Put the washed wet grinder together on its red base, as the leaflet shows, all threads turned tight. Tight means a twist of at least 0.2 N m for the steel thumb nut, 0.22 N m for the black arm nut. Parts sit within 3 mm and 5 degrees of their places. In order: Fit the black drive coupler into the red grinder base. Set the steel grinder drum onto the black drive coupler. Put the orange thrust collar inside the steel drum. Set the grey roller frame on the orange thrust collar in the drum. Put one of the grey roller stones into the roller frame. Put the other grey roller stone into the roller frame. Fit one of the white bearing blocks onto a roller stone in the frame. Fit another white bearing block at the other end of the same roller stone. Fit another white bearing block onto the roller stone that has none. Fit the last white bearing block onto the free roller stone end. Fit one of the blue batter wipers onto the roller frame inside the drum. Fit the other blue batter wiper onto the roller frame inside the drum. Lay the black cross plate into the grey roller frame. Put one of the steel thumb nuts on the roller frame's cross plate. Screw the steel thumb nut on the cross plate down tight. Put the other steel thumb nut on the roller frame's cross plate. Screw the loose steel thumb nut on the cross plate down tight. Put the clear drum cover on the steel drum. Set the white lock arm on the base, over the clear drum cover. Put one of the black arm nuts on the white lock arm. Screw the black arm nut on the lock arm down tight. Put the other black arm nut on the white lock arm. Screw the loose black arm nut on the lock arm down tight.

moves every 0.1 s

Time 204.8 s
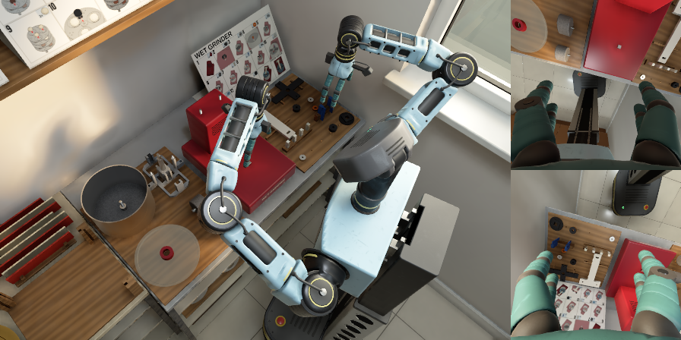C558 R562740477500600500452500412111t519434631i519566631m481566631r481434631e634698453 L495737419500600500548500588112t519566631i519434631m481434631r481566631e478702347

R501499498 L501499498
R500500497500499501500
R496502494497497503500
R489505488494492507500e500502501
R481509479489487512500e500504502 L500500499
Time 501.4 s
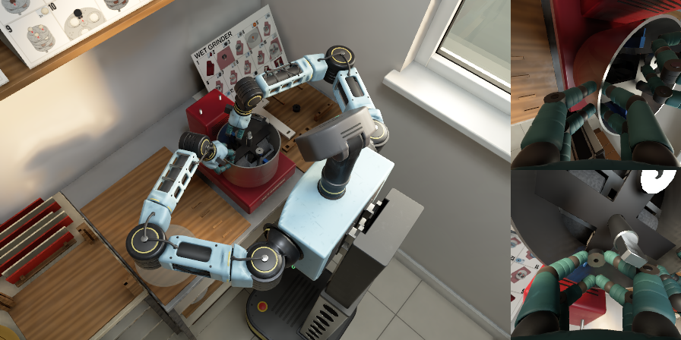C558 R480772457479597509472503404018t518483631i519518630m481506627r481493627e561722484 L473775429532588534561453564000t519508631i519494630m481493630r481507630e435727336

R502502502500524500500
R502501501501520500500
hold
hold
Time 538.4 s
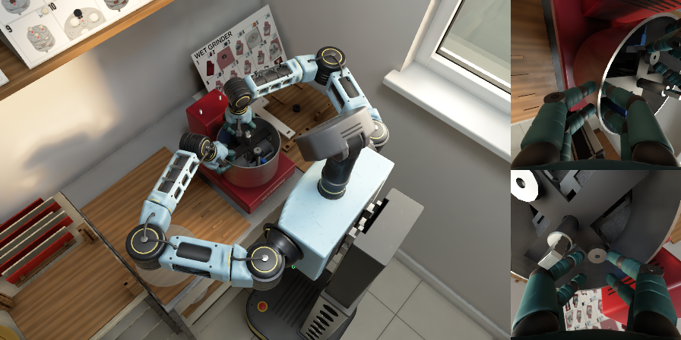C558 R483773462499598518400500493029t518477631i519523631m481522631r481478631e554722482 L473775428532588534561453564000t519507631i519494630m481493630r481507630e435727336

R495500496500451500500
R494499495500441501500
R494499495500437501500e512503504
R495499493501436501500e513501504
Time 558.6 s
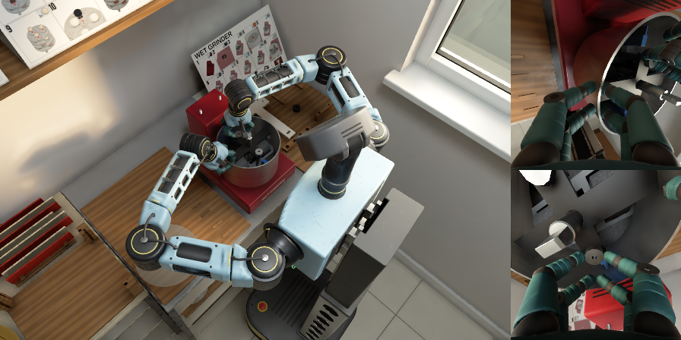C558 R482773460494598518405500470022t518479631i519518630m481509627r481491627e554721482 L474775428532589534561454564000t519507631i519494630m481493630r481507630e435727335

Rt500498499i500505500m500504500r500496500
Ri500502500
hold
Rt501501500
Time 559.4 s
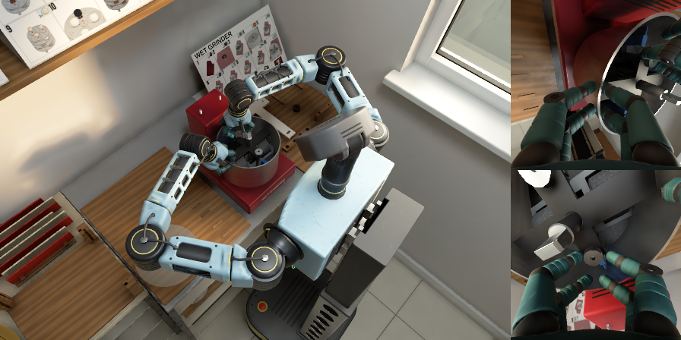C558 R481773459494598518405500469029t519477631i519522631m481512627r481488627e554721482 L474775428532589534561453564000t519507631i519494630m481493630r481507630e435727335

R502490500495481497500t500500501i500501501m500507504r500493504
R501488500494469496500t500504499i500494499m500501502r500499502
R499490499494462496500t500509497i500486495m500492498r500508498
R497494496496459497500t500516494i500476490m500479491r500520491
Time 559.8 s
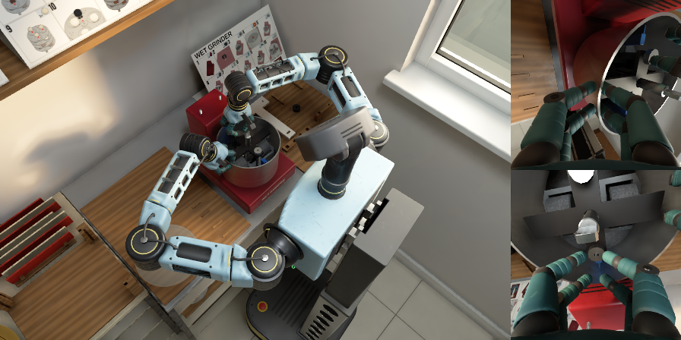C558 R481769459494599509422500438013t519484629i519513628m481510628r481490628e556721483 L474775428532589534561453564000t519507631i519494630m481493630r481507630e435727335

R496497495497459498500t500502501i500499501m500503502r500497502e497500499
R497498495499463499500t500496502i500505503m500505503r500495503
R498499495500469499500t500499501i500502502m500498500r500502500
R500500496500480500500t500499501i500502502m500501501r500499501
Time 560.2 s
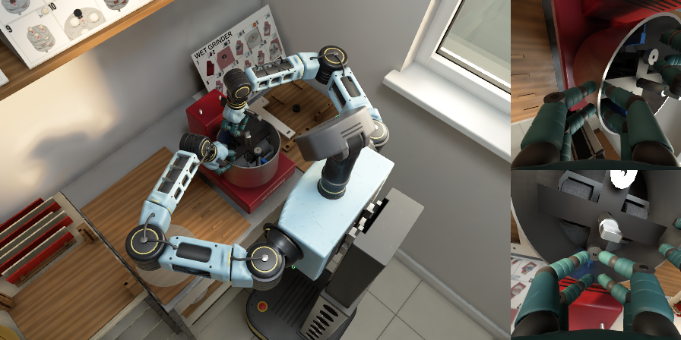C558 R480769458493600504454500411009t519486629i519511629m481509629r481491629e555721483 L474775428532589534561453564000t519507631i519494630m481493630r481507630e435726335

R500500497500490500500t500506498i500492497m500492497r500508497
Rt500511496i500484493m500485493r500515493
Rt500499501i500501501m500501501r500499501
Ri500509504m500508503r500492503
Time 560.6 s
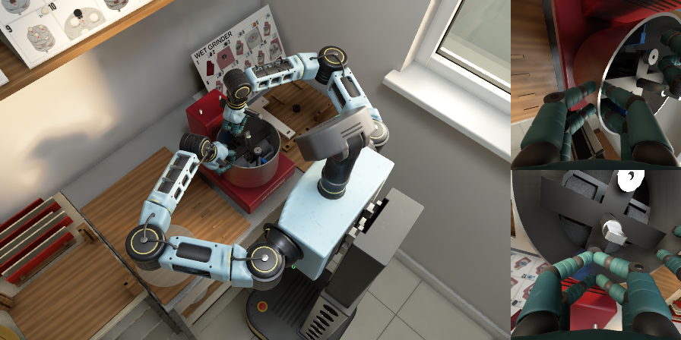C558 R480769457493600503459500409000t519489629i519506628m481507629r481493629e555722483 L474775428532589534561453564000t519507631i519494630m481493630r481507630e435726335

R501499499t500495503
hold
hold
R501501499
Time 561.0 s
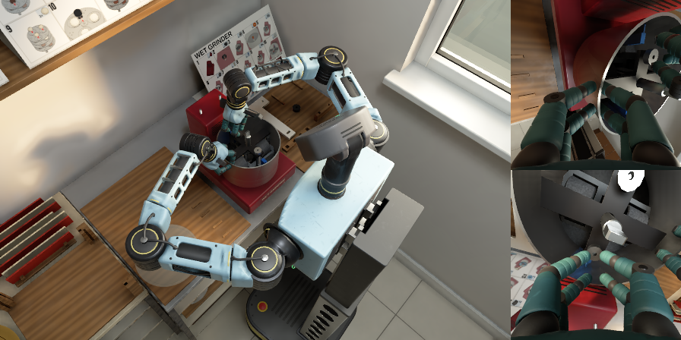C558 R480769458493600503459500409011t519485631i519513631m481513631r481487631e555722483 L474775428532589534561453564000t519507631i519494630m481493630r481507630e435726335

R501503499
R501505500
R500506500
R499506501
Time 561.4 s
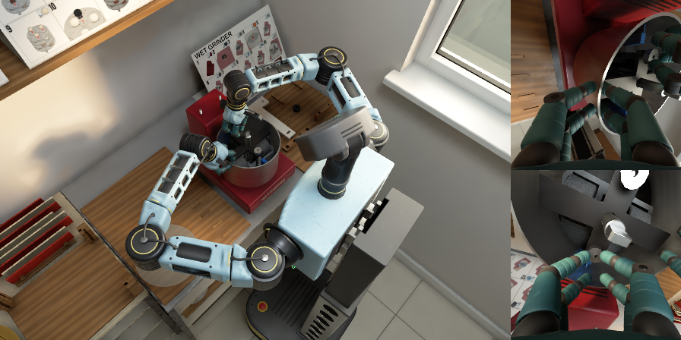C558 R480771458493600503459500409012t519485631i519513631m481514631r481486631e555722483 L474775428532589534561453564000t519507631i519494630m481493630r481507630e435726335

R499506501t500505500i500496500m500496500r500504500
R500505500
R501506499t500506500i500496500m500496500r500504500
R500508499t500507499i500495500m500496500r500504500
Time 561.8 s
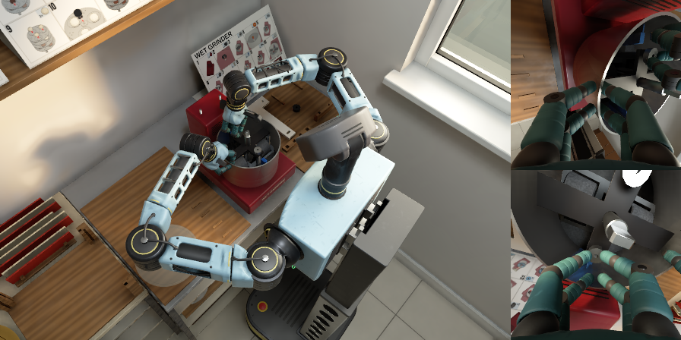C558 R479772458493600503459500409009t519488632i519513631m481510631r481490631e555723483 L474775428532589534561453564000t519507631i519493630m481493630r481507630e435726335

R500510499500501500500m500496500r500504500
R501511500500507500500t500507499i500494499m500496500r500504500
R502511501500515501500t500508499i500498499m500496500r500504500
R502511501500521501500
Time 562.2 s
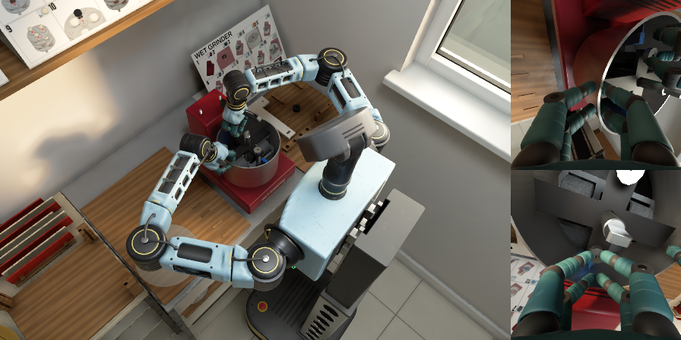C558 R480772459493600504450500413009t518489632i519514631m481507631r481493631e555723483 L474775428531589534561453564000t519507631i519493630m481493630r481507630e435727335

R502511501500523501500t501513494i500482492m500484492r500515492
R502511501500524501500t501522487i500466481m500470480r500529480
R502510501501525501500t502529480i500457469m500462468r500538468e500501500
R502510502501525501500t502529481i500457470m500463469r500537469
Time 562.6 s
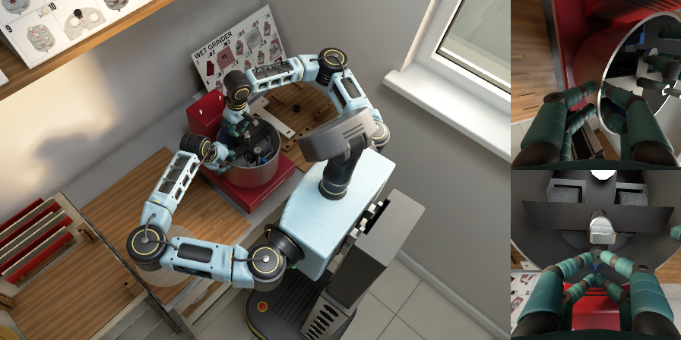C558 R481772460494600505429500430007t517490631i519514631m481505630r481495630e555723483 L474775428531589534561453564000t519507631i519493630m481493630r481507630e435727335

R502510502501524500500r500536470
R502510501501517500500t502529482
hold
hold
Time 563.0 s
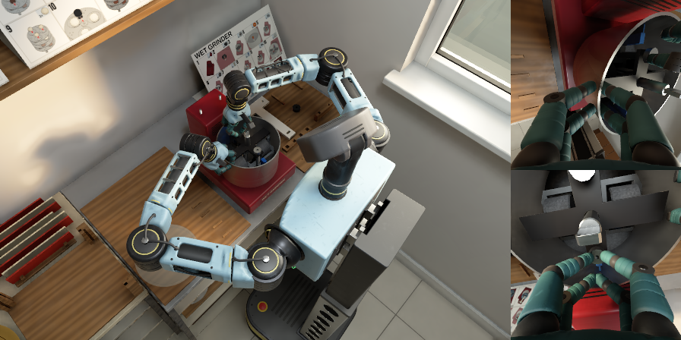C558 R481772460496600506418500443007t516490631i519514631m481505630r481495630e555723483 L474775428531589534561453564000t519507631i519493630m481493630r481507630e435727336

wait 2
R500505500t502527484i500461474m500467474r500533474
R500501500t502515492i500475487m500482488r500518488 Li499528482m499524486r499467474
R500497500t501499499i500495498m500504499r500496499
R500493500t502495500i500502500m500511501r500489501
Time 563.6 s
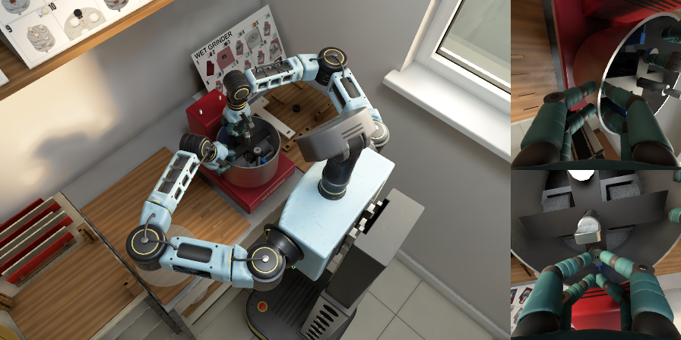C558 R481772460496600506418500443008t517489630i519513630m481507630r481493630e555723483 L473775428532588534561453564000t519507631i519494630m481493630r481507630e435727335

R501492499t502487500i500509500m500516501r500484501
R502492498t502488501i500511501
Rt501493500i500507500
R501497498t500499500i500502500
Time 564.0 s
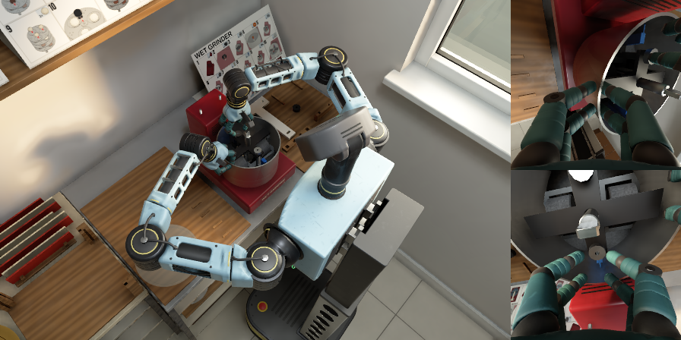C558 R481769460496600507417500444028t519477631i519522631m481521631r481479631e555722483 L474775428532589534561453564000t519507631i519494630m481493630r481507630e435727335

Rt500501500
hold
hold
R503502499504512502500t500499500i500501500m500501500r500499500
R504505500508522504500t500499500i500500501
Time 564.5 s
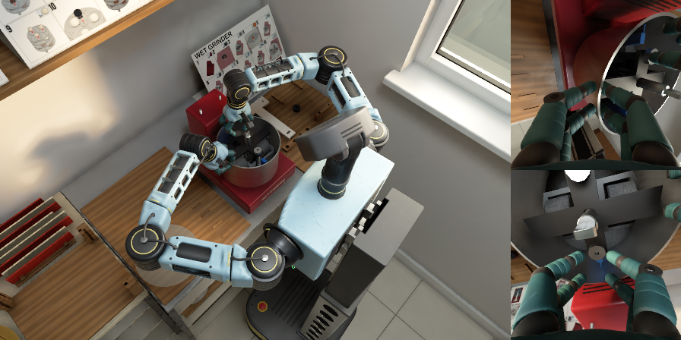C558 R481770460495599509414501450028t519478631i519522631m481522631r481478631e555721483 L474775428532589534561453564000t519507631i519494630m481493630r481507630e435727335

R504509500509524505500i500500501
R503510499507518504500t500505500i500495500m500495500r500504500e497500499
R502508499503510502500t500505500i500494500e500499500
Rt500505500m500495500r500504500
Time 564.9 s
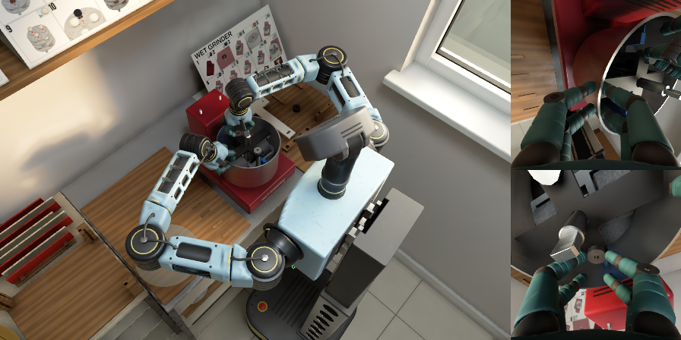C558 R482773461494598518405500468022t519481631i519520632m481519631r481480631e555721482 L474775428532588534561453564000t519507631i519494630m481493630r481507630e435726335

Rt500501500i500497499m500499500r500501500
Rt500506497i500488495m500490496r500510496 Li499527483m499524487
Rt500512495i500478491m500482492r500518493
Rt500514494i500476489m500480490r500520491
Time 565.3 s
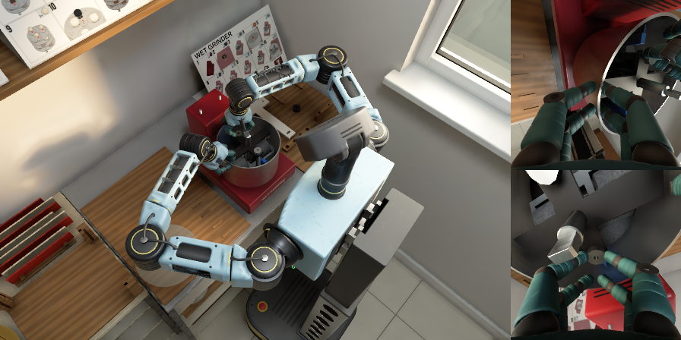C558 R482773461494598517405500469018t519483630i519518631m481507627r481492627e555721482 L474775428532588534561453564000t519507631i519494630m481493630r481507630e435727335

R501499497t500514495i500476490m500486494r500514494
R500498495501500500500i500477491m500492497r500508497
R499498494t500512496i500478491m500493497r500507497
R498498494t500509497i500484494m500495498r500505498
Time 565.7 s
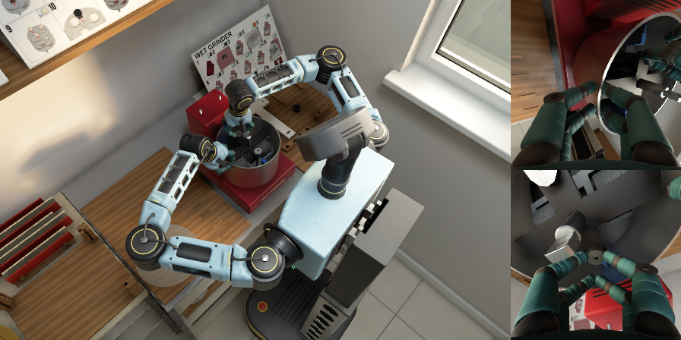C558 R482773460494598518405500469018t518483630i519517631m481505627r481494627e555721482 L474775428532589534561454564000t519507631i519493630m481493630r481507630e435727335

Rt500504499i500495498m500498499r500502499
R499499496t500500499i500502500m500501500r500499500
Rt500498499i500504500m500503500r500497500
Rt500497499i500505500m500504500r500496500
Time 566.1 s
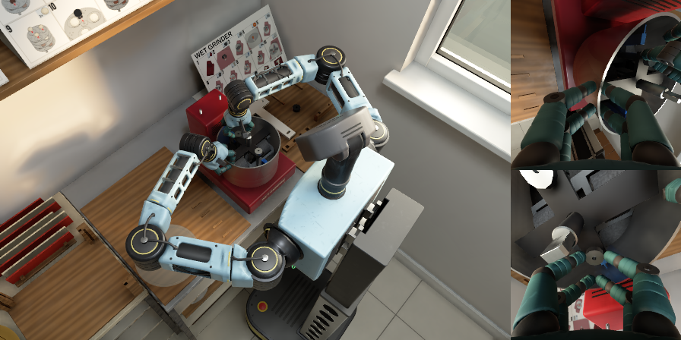C558 R481772459494598518405500468024t518479630i519519631m481508627r481491627e554721482 L474775428532589534561453564000t519507631i519493630m481493630r481507630e435727335

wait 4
Rt501502500
hold
hold
L502498497500499499500t500481490i499527483m499524486r499467474
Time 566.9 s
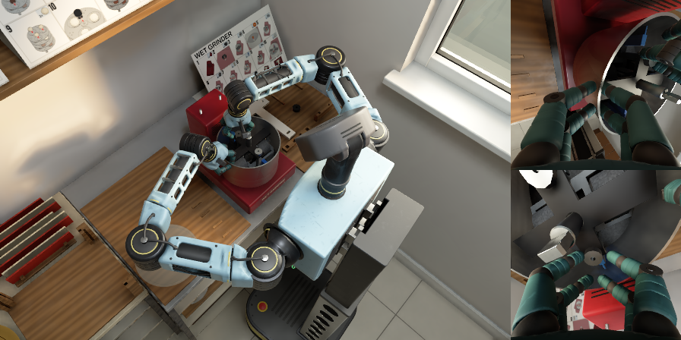C558 R481773459494598518405500468029t519477630i519522631m481510627r481489627e554721482 L474775428532589534561453564000t519507631i519493630m481493630r481507630e435727335

Rt500502500 L503498496500497499500
L504498495501496500500
L505498495501496500500
hold
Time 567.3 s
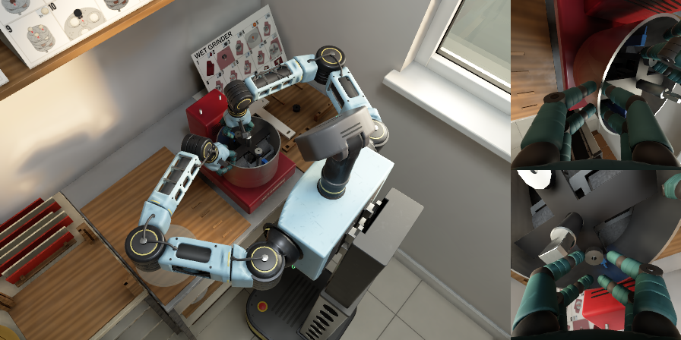C558 R481773459494598518405500468028t519478630i519522631m481510627r481489627e554721482 L474775427530589535558454567000t519507631i519494630m481493630r481507630e435726334

L503498497
Rt499501500
hold
hold
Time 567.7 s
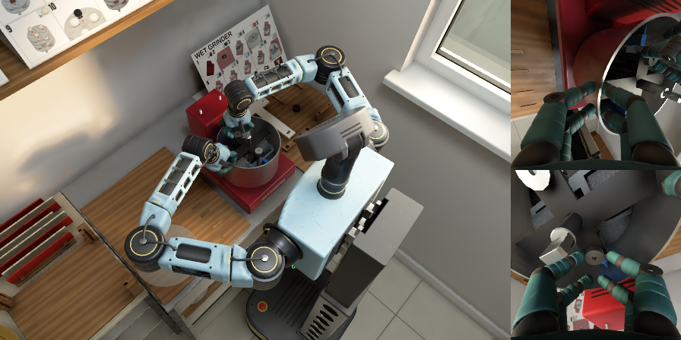C558 R481773459494598518405500468027t518479630i519522631m481510627r481489627e554721482 L475775427530589536557454568000t519507631i519494630m481493630r481507630e435726334

Lt500490495i499515493m499513494r499482489
Lt500501500i500501500m500499500r500499500
Rt500500499 Lt500502500i500498500m500498500r500502500
Lt500504500i500496500m500496500r500504500
Lt500510500i500490500m500490500r500510500
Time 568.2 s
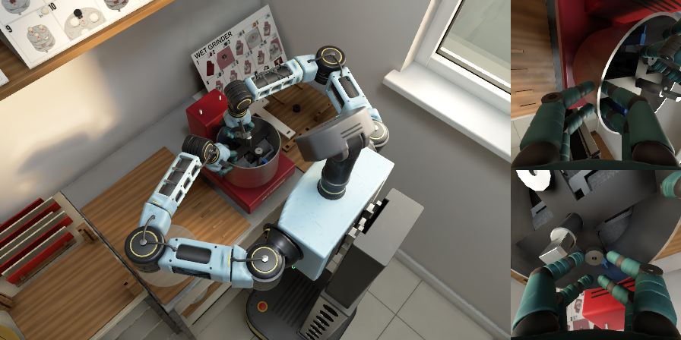C558 R481772459494598518405500468028t518478630i519522631m481510627r481489627e554721482 L475774427530588536557453567005t519511631i519490631m481490631r481511631e435726334

Rt501500500 Lt500511499i500487499m500488500r500512499
Lt500507500i500491500m500492500r500508500
Lr500503500
hold
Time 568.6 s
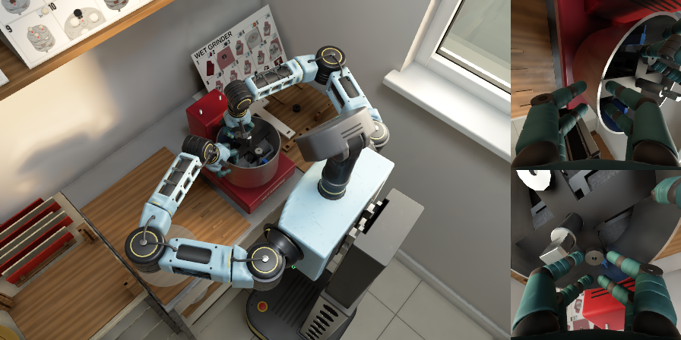C558 R481773459494598518405500468028t519478630i519522631m481510627r481489627e554721482 L475774427530588536557453567024t519520631i519480631m481480631r481520631e435726334

hold
hold
Rt500500501m500507502r500494502
Rm500510503r500491503
